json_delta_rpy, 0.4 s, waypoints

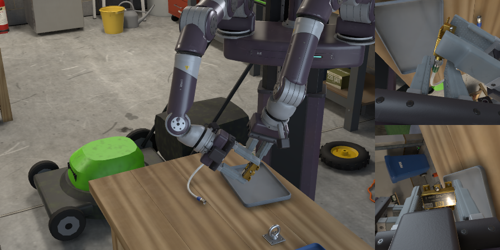R 523 -73 105, -2 85 -53, 17 -52 -84, 54. L 472 -68 124, -16 -38 -91, 29 -90 33, 25. Camera 1724 68 818, -87 -22 -43, -24 97 -2

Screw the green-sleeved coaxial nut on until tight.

{"right": {"position": {"x": 0.4, "y": 0.7, "z": -0.1}, "rotation": {"roll": 0.2, "pitch": -0.2, "yaw": 0.0}, "grip": 0.47}, "left": {"position": {"x": -1.3, "y": 3.3, "z": -3.4}, "rotation": {"roll": -33.6, "pitch": -10.0, "yaw": 2.9}}}
